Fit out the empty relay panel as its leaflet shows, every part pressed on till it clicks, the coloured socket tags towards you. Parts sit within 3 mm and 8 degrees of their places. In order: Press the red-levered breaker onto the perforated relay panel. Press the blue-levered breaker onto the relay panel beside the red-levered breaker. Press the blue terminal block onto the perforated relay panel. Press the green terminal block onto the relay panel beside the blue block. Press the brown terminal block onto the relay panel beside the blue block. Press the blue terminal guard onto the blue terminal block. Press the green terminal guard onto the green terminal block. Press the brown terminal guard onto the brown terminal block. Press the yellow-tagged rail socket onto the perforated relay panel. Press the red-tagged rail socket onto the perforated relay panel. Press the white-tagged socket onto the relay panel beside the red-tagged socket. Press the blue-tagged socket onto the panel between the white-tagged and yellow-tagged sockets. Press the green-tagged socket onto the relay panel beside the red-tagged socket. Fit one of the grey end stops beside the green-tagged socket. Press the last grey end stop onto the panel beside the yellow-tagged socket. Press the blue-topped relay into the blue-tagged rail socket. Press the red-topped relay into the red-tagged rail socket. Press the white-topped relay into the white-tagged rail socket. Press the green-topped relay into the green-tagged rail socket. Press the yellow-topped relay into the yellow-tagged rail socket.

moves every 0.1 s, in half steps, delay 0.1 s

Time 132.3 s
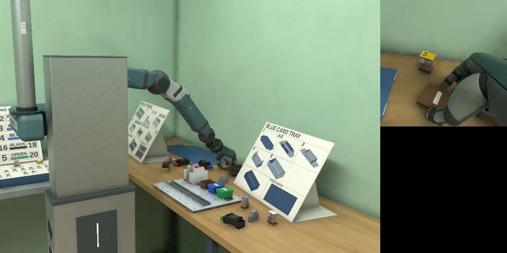C511 R547638704496589545600500510025t516518625i515572625m506544574e469532637

hold
hold
R500500500t500506499i501496499m500500499
R500496500t500512498i501489498m500500498
R499476499t500519496i502482495m500500497
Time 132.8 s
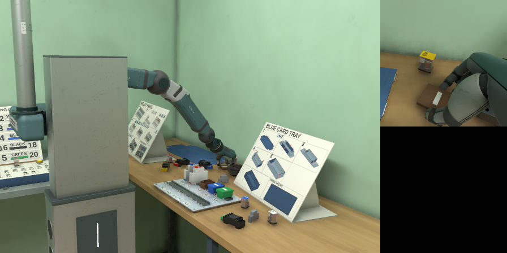C511 R548638704496589545600500510024t516518624i515570625m506544571e469532637

R490454496t500512498i501488497m500500497
R459444488500498500500i502490498m500500497
R426444479500494500500m500500497
R400464471499494501500t501513498i502487497m500500497
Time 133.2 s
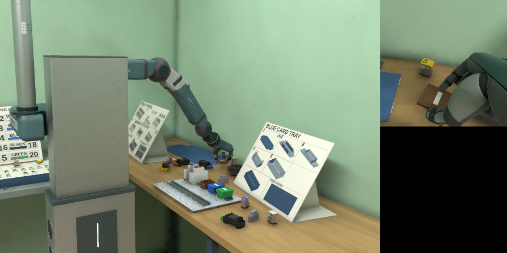C511 R542628702496589545599499511023t515519624i515570625m507544567e469520637

R385488464499492501500t501516497i501485496m500500497
R380500460499492501500t502518497i502483496
R380502457499492501500t502520496i503481495m500501498
R387508456499494501500t502522495i503479494
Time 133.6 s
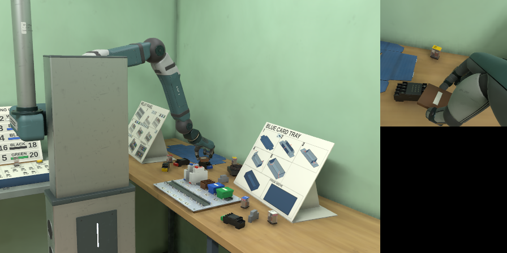C511 R518625694494589544599499516022t516520624i515570625m507544564e465501639

R396518458500494500500
R422536469500496500500
R447552480499496501500
R473554491t502518496i503482495
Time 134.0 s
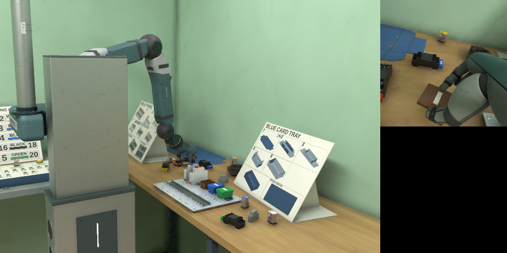C511 R499630685492589544598499520022t516520624i515570625m507545563e462498641

R490544499t501511498i502488497m500500499
R497526500t501509499i502491498
hold
Rt500511498i501489498
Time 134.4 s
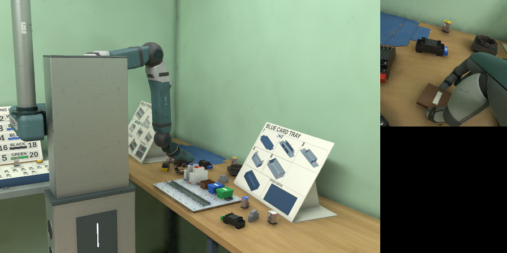C511 R496638684491590544598500521023t517519624i515570625m507545562e463505643

Rt500513498i501487497
R500500500t500515497i502485496
hold
hold
hold
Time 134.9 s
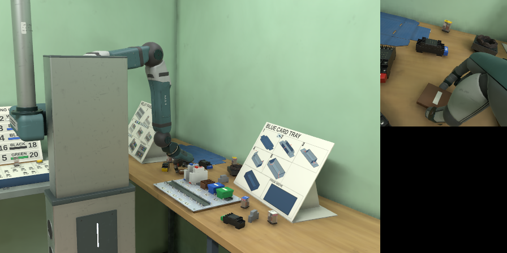C511 R496638685491590543598500521023t516520624i516570625m507545562e463505643

R500502497514512503500
R498506496528524505500t500507499i500492499
R497506494531524505500t500505499i500494499m500500501
R497506494528520502500m500500502
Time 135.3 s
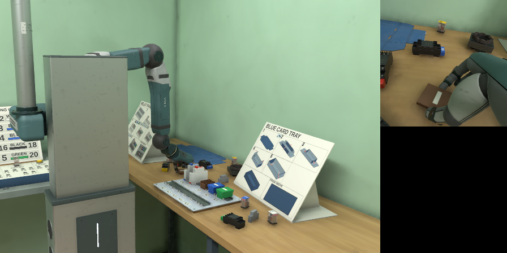C511 R496638685494585553599500512023t516519624i516570625m507545562e463508643

R500506497518512501500i500494499
R501504499t500505499i500495499m500500502
Rt500505500m500499502
Ri500496500
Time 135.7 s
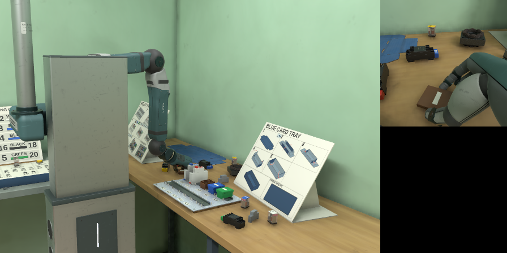C511 R496638684498576565600500502024t516518624i515570625m507545564e464512643

Rt500505500i500497500m500500502
Rt500504500m500500502
Rt500503500i500498500
R500502500t500501500i500499500m500500499
R500498500t500499500i500501500
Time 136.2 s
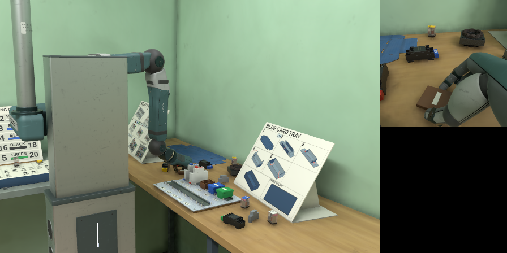C511 R496638684499576565600500502024t516517625i515570626m507544567e464512643

R500484500t500497500i500504500
R500466503497496497500t500495500i500505500
R493446516486482489500t500487500i500517500m500499504
R485432533474468481500t499492500i500514500m500500506
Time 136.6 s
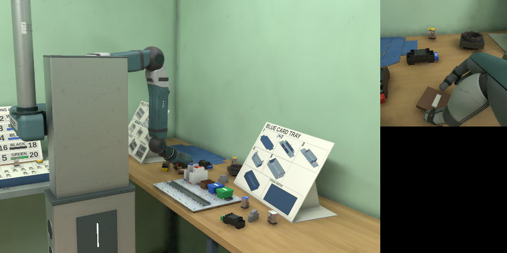C511 R496634684498577564600499503029t516514625i515573626m507544566e463508643

R474432550466456475500m500500506
R463440564463448473500m500500504
R459444572464446471500m500500503
R458448567467446471500
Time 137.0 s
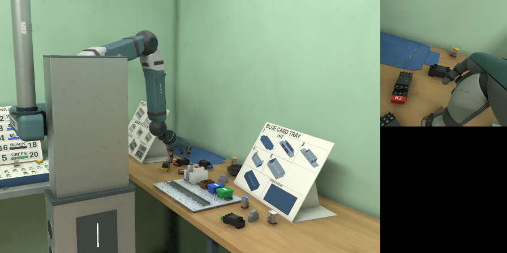C511 R491621693496590543593487535044t515506625i515587626m507544572e456492644

R466462550471454475500
R478476532478464479500
R489490517488480489500
R494498506
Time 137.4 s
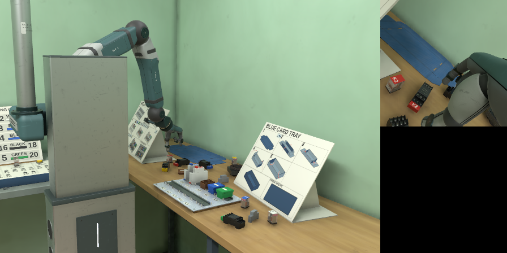C511 R485613703504597522571482568044t515506625i515587626m507544574e448484646

hold
hold
R499500501500500500500 B499500500
B492500500
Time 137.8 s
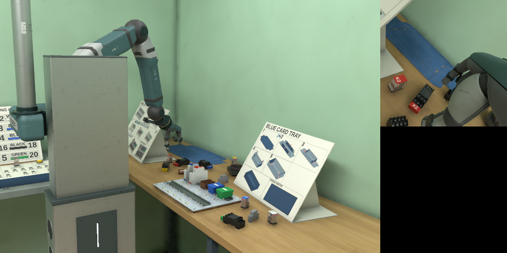C511 R484612704504598521569482570044t515506625i515587626m507544574e447484647

B478500500
B464500500
B452500500
B445500499
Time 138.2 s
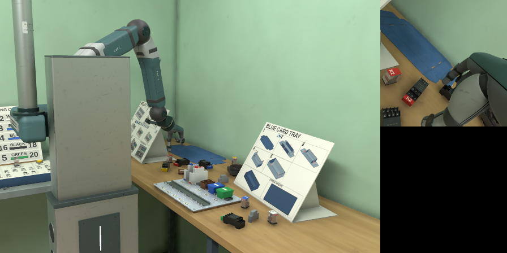C511 R489613697504598521569482570044t515506625i515587626m507544574e451484639

B443500499
B446500500
B453500500
B464500500
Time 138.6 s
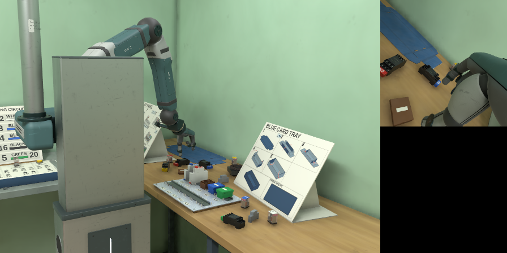C511 R501612676504598521569482570044t515506625i515587626m507544574e464484619

B478500500
hold
hold
hold
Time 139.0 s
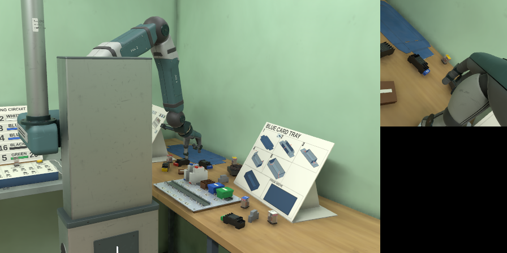C511 R507612666504598521569482570044t515506625i515587626m507544574e469484610

hold
hold
hold
hold
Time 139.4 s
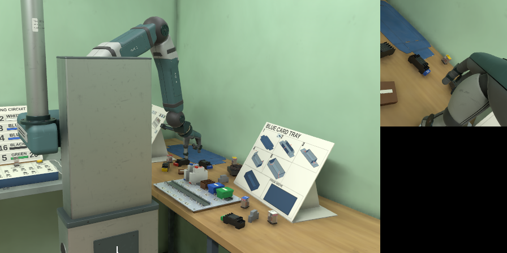C511 R507612667504598521569482570044t515506625i515587626m507544574e469484610

R490506513493486493500
R479514527484472485500
R467522540478458476500
R459526546474450470500
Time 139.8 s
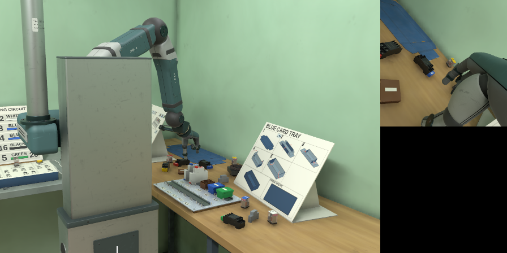C511 R505614670508598516561483578044t515506625i515587626m507544574e468485612

R456526549474446470500
R454526548477446469500
R457524542480452472500
R463520533482460478500
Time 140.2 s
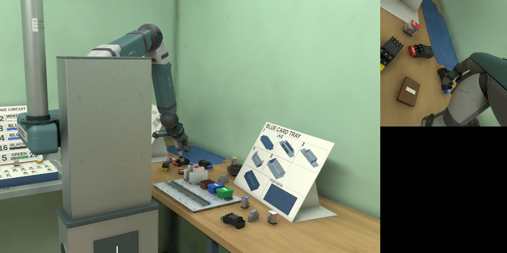C511 R497620679527596504522490597044t515506625i515587626m507544574e462490618

R471516525487468482500
R478512518491478486500
R486506512496488493500
hold
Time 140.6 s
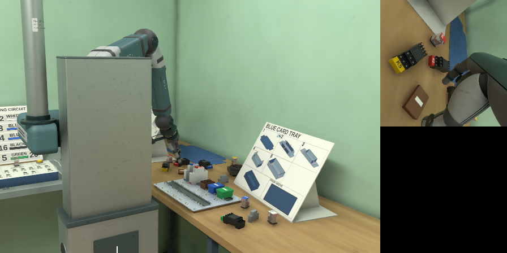C511 R491623685540592502497499600044t515506625i515587626m507544574e458494622

hold
hold
R514520500500504500500
R525542499501506501500
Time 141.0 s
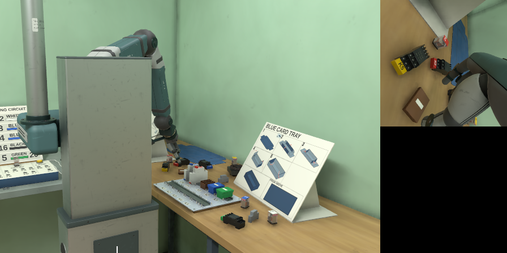C511 R491624685541591502495500600044t515506625i515587626m507544574e458494622

R523550499
R511548500500502500500
R503540500
R500530500
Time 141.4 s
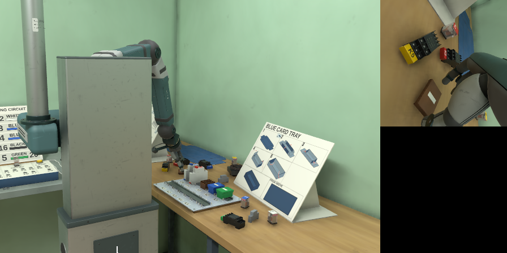C511 R495635685540592501498500600044t515506625i515587626m507544574e461503624

R500516500
hold
Rt500499500
Rt500501500i500499500m500500499
Rm500500498
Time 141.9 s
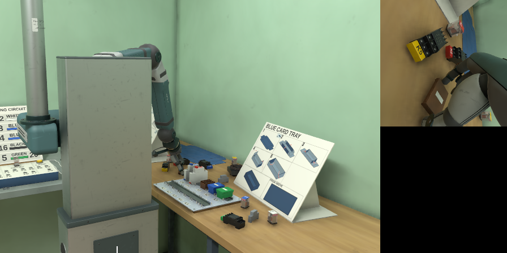C511 R495638685540592501498500600044t515506625i515587626m507544574e461507624

Rt500509500i500491500m500500501
Rt500506500i500495500
Rt500501500i500499500m499500500
R500500500500502503500t500501500i500498500m500500498
R501500501500512511500m500500497
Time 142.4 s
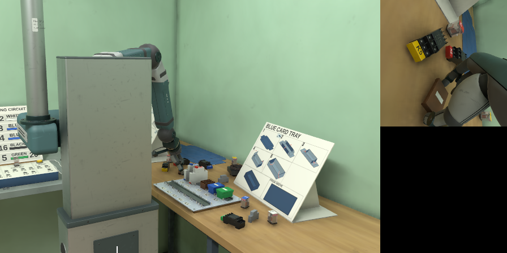C511 R495638685540592501498500600037t515511625i515582626m506544574e461507624

R504500501502524521500
R506500500503534528500t501502500m500500498
R507500501505542532500t501503500i500498500
R508500500508546535500
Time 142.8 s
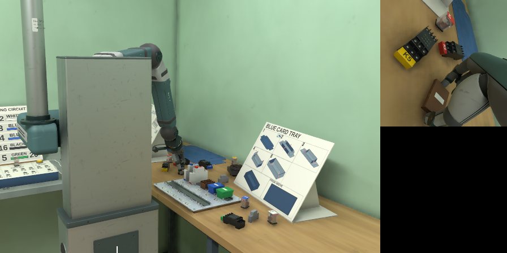C511 R495637685523597496518499598034t514512625i515580626m506544571e462507624

R507500498511548532500i500497500
R506500497515548531500
R506502497516548529500t500503499
R507502496519544526500i500497499
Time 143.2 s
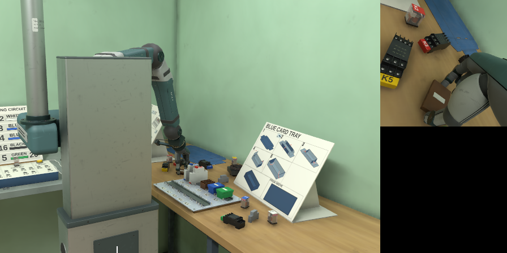C511 R495638685498600502552500585033t515513625i515579626m506544570e464507623

R506502494519542524500
R503502494517534519500
R501502496512520511500
R499500501493484490500
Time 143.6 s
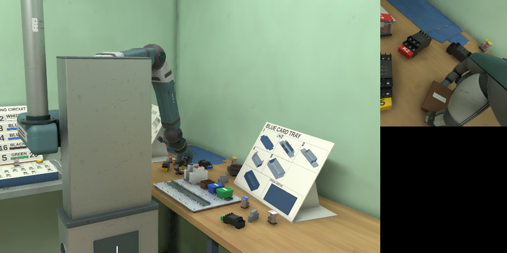C511 R495638685484597517574500567033t514514624i515579625m506544570e466507622

R496500507477452472500
R497500506480460478500
hold
hold
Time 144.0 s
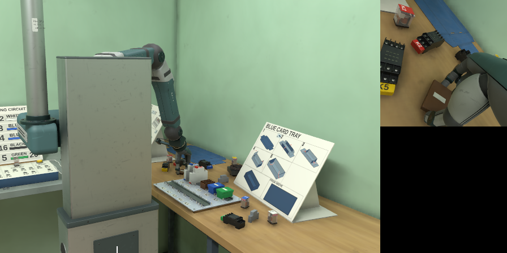C511 R495638685495600503557500582033t515513624i515579625m506544570e465507622

hold
Rt500505500i501495500
R499494499t500511499i501489499m500500499
R496476493t500519497i502481497m500500497
R493454485t501522497i502478496
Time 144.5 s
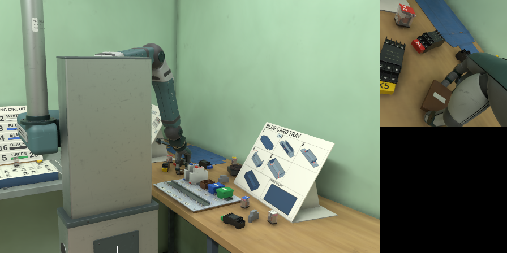C511 R495637685495600503557500582032t515514624i515578625m506544570e465506622

R489428471t501523496i502478495m500500497
R490408455500502500500m500500497
R500398442500506500500m500500497
R514402433499510501500m500500497
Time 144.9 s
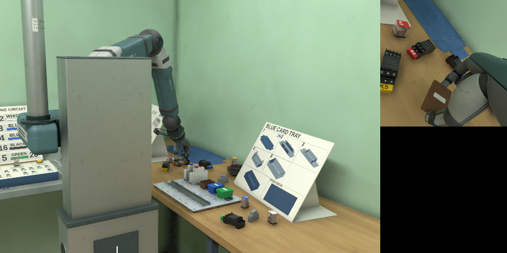C511 R494623679495600504558499582030t514515624i515577625m506544566e463491618

R546428425499518501500
R576456420500524503500
R587480412500528503500m500501499
R584494403500528503500
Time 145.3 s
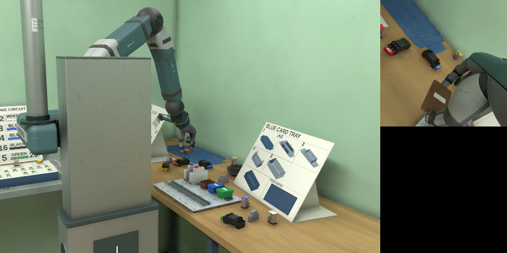C511 R502607663495600505567499574030t514515624i515577625m506544564e466475606

R572500392500528503500
R560504385501528501500
R544524387500526500500
R532544400500522500500
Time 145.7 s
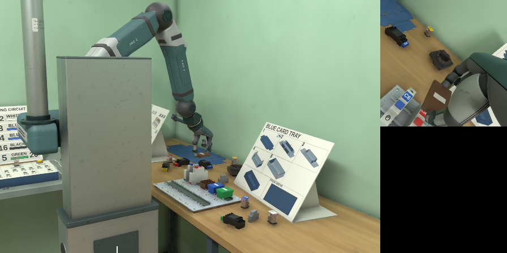C511 R517606641495600507582500558031t514515624i515577625m506545563e474472596

R520562430500516500500
R510568460500508500500
R505562480
R503546491
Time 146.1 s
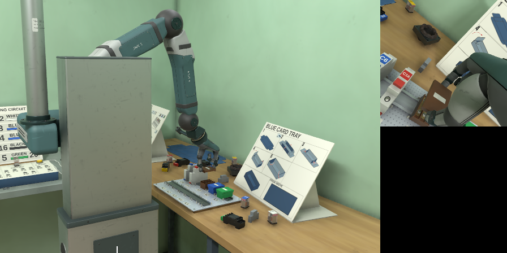C511 R521618626495600508588500548031t514515624i515577625m506545563e483480593

R501524496500500500500
hold
hold
R500500500
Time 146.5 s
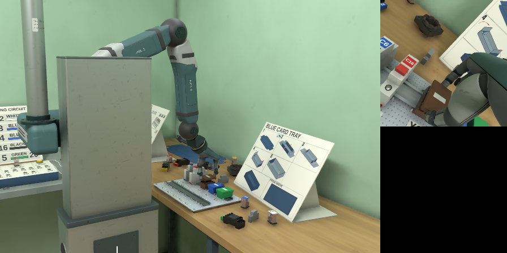C511 R522625625495600508588500547031t514515624i515577625m506545563e486486594

R500502500
R501506501
R500510503
R499512501
R500512500
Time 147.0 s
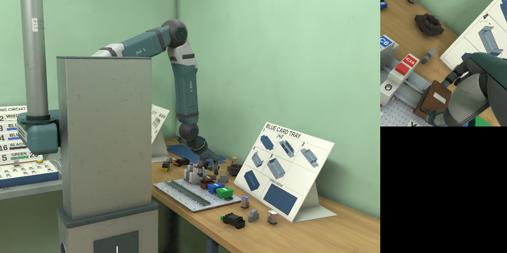C511 R522626626495600508588501547031t514515624i515577625m506545563e486487595

R500512500
R500510500
R500512500
R500514500
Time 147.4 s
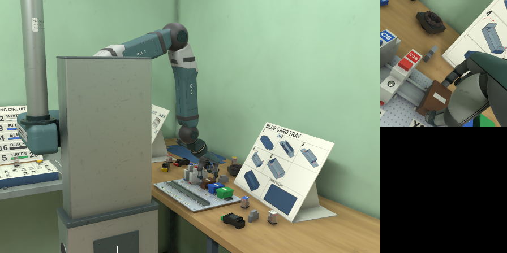C511 R522628626495600508588501547031t514515624i515577625m506545563e487490595

R500516500
R500522500
hold
hold
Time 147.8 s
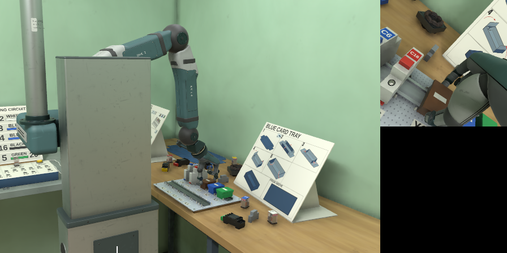C511 R522630626496600508588500547031t514514624i515576625m506545563e488491596

R499500499t503524496
R499490499
R499492499
hold
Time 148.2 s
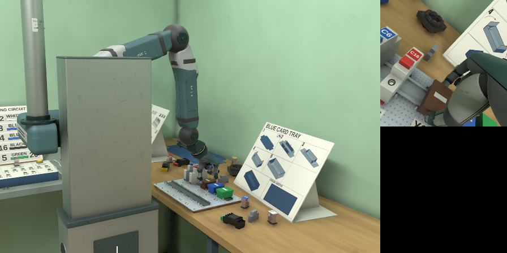C511 R522629626495600508588501547031t515514624i515576625m506545563e488491595

hold
R500498500
Rt501527494i503475494
R500504500t502532492i504470492
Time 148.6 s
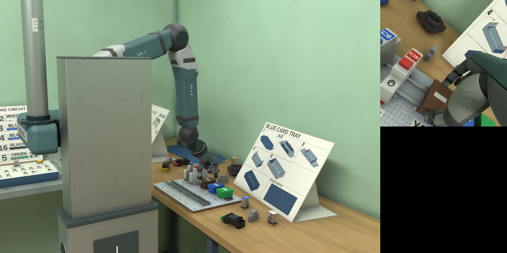C511 R522629626495600508588501547031t515514624i515576625m506545563e487490595

R500512500t502533492
R500520500i504469491
R500524500
R499524499
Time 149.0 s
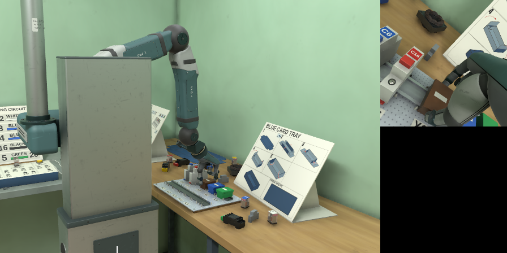C511 R522630626496600508588500547031t515514624i515576625m506545563e488491596

R499518499
R499500499
R499484499
R499484499
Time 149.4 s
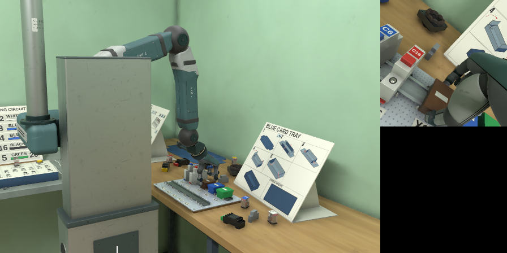C511 R522631626495600508588500547031t514514624i514576625m506545563e488492596

hold
hold
hold
R501492499t503525495i504476495
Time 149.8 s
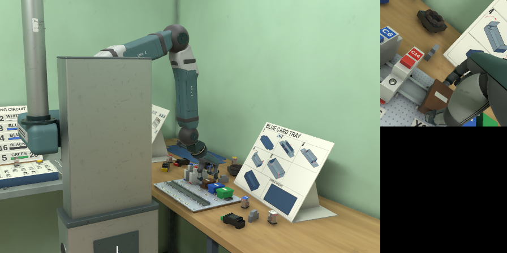C511 R522630626495600508588501547031t514515624i514576625m506545563e488491595

Rt501509499i501492499
R500476500t500499500i500501500
R499456501t499497500i499503500
R494428506500498500500t500495500i500505500
R485416516499492499500t500485499i500516500m500499505
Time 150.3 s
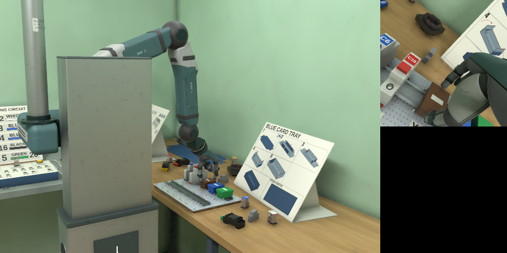C511 R522625626495600508588500547033t514513625i514578625m506545563e486487594

R463418542496478496500t501479500i501522500m500498507
R439432567494466492500m500498508
R423460584494458489500m500500506
R413486594493452487500t500499500m500501504
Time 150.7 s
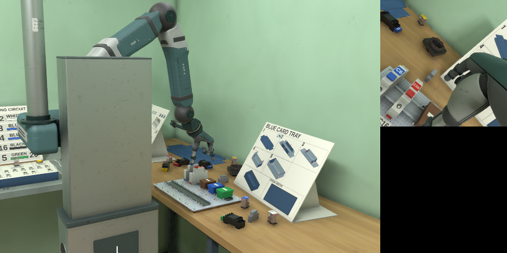C511 R515608634499600505580498560063t515493625i515600625m506543570e475472594

R415498601493452487500
R420500607495454487500m500500502
R423502612495456487500m500500501
R428502613495458487500
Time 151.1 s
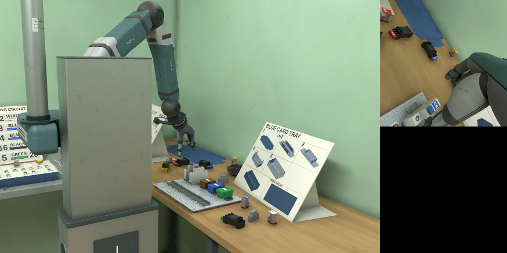C511 R498606654508600501554495584066t515492624i515601625m506544574e464471604

R432504615497462489500
R432506615500464489500
R433518605500468489500
R436532593500472492500
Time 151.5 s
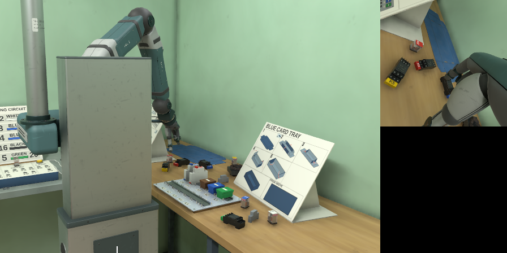C511 R484607678516599502526494596065t515492624i515601625m506543574e455477614

R447546571501478493500
R462554549503484494500
R477552527
R488542513501496499500
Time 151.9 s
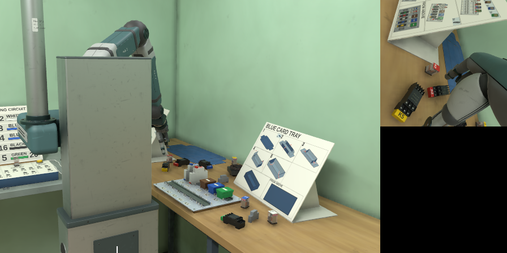C511 R474615694522597505509493599065t515492624i515601625m506543574e449488623

R493526504
R497510500500500500500
hold
hold
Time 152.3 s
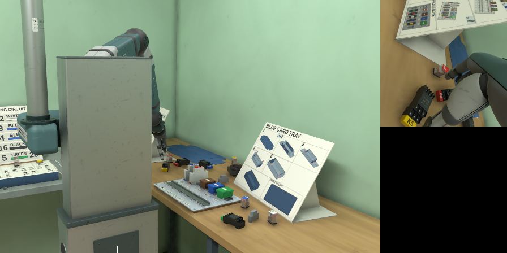C511 R473621696522597505507493599065t515492624i515601625m506543574e449493625

R507522501500502500500
R513546504
R511556503500502500500
R506550503
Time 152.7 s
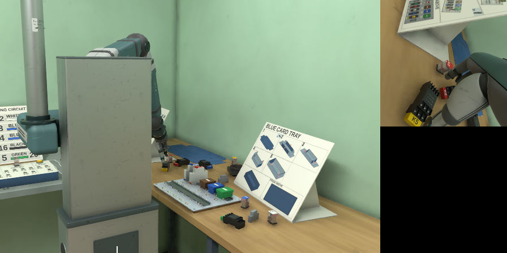C511 R474628696522597505508493599065t515492624i515601625m506543574e450498627

R501540499
R499530499
R500516500
R500504500
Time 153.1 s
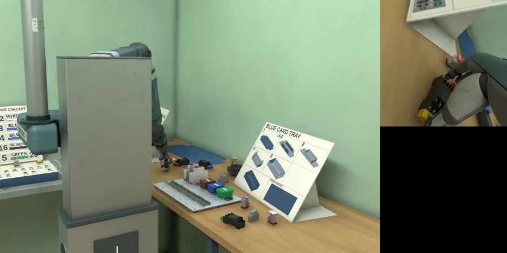C511 R475636696522597505509493599065t515492624i515601625m506543574e451506628

hold
R500500500
Rt500504500i500495500
Ri500491500
Rt500504500
